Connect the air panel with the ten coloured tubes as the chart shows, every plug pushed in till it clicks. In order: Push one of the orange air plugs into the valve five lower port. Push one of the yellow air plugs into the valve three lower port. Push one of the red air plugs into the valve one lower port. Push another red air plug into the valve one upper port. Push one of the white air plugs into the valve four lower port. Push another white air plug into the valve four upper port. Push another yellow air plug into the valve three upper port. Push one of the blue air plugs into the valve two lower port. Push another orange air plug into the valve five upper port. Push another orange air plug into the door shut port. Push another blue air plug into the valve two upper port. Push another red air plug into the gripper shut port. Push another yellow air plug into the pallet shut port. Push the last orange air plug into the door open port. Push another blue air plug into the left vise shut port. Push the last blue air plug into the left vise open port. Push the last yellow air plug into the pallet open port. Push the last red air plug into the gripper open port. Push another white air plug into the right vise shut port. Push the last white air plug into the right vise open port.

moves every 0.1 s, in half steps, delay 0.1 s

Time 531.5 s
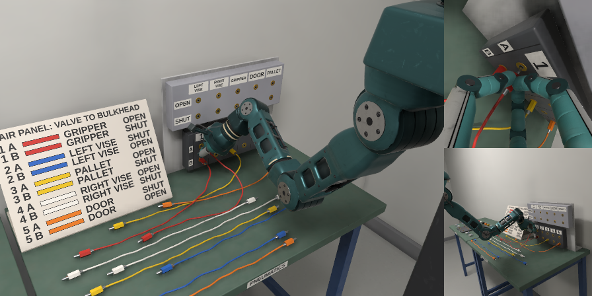C530 R497660524465564568562461568000t500488651i500500646m489506651e553637439

hold
Rt500511495i496497498m515491491
R497500503t500514493i493496495m518489488
Rt500516491i490494492m521488485
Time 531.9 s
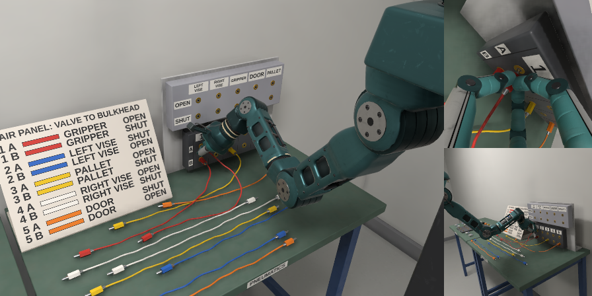C530 R497660525465564568562461569000t500488651i500500646m489506651e552636440

Rt500519489i486492489m526485481
R496500508t500521487i484491486m528484478
R493500511t500522486i483490485m529483476
R490500514t500523486
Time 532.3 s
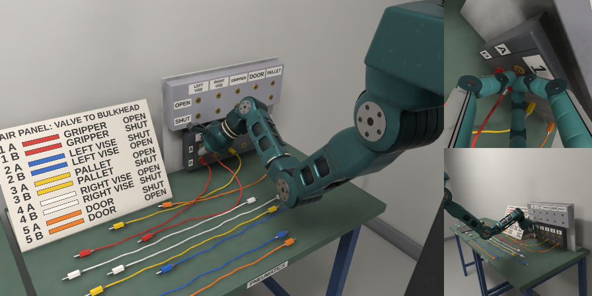C530 R496661526465564568562461569000t500489651i499500645m489506651e552636441

R490500514m530483476
R490502514
R487502517
R485502520
